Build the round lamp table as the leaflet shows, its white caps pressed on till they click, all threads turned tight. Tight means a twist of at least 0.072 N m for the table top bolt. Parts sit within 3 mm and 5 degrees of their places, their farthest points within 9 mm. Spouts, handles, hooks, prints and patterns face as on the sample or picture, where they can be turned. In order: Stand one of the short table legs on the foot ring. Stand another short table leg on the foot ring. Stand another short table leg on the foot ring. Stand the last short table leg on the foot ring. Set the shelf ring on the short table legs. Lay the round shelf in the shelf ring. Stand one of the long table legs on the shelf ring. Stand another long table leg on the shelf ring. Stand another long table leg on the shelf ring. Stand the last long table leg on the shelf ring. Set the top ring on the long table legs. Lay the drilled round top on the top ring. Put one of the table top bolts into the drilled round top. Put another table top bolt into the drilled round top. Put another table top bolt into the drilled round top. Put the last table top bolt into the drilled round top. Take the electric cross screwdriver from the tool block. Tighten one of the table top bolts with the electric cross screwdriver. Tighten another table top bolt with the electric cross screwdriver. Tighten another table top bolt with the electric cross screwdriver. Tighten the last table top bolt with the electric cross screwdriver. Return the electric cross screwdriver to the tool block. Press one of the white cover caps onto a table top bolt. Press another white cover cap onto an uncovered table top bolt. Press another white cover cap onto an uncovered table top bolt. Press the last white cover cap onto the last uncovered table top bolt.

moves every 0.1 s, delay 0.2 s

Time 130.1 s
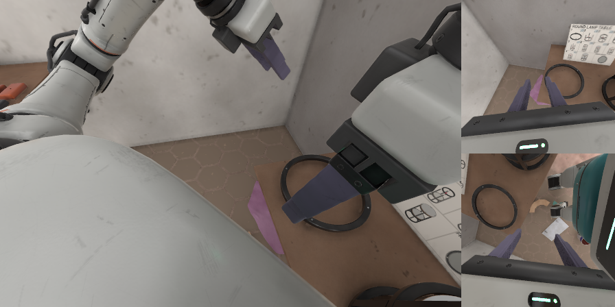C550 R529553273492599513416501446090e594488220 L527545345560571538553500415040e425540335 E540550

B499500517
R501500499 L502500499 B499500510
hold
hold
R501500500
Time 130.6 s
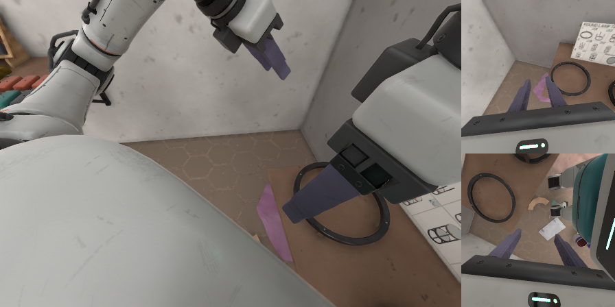C550 R529553273492599513416501446090e594488218 L527545345560571538553500415040e427540336 E540550

hold
hold
E498500
E480500
E450500
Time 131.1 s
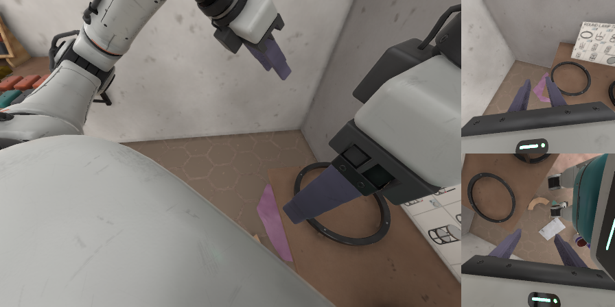C550 R529553273492599513416501446090e594488218 L527545345560571538553500415040e427540336 E540550

E416500
E392500
E384500
E395500
E422500
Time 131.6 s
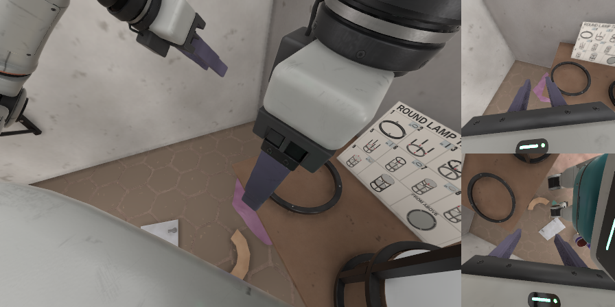C550 R508553281488599509445501416090e589488258 L476545346539571559583500445040e389540296 E516550

hold
hold
hold
hold
hold
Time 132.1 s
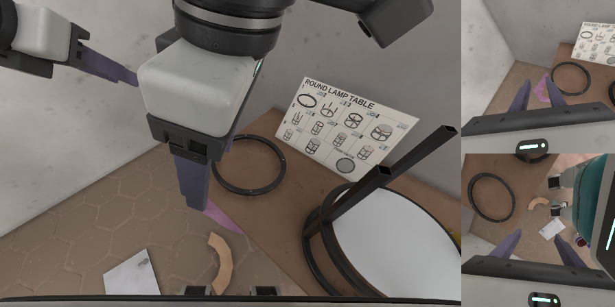C550 R493553281486599505470501405090e578488281 L446545335522571567595500469040e374540264 E500550

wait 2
R503504504500503500500 L502506503500500500505
R508510508499506500460 L506513506499500500500
R514519515498510500460 L511524511498501501500
R520527522497515499460 L515533516497501501500
R524533527497519499500 L518541520497501501500
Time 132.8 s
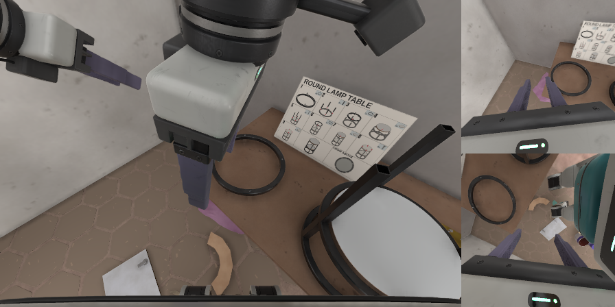C550 R495556284486599505464500407090e581490281 L447549337522571567595500469045e376542266 E500550

R527536529497521499500 L520546521497501501500
R528537531498522499472 L521548521497501502500
R528538531498522498500 L521547522496501501500
R528538531497522498500e513514502 L520547522496501501500
R528538531498522499500 L520548522497501501500
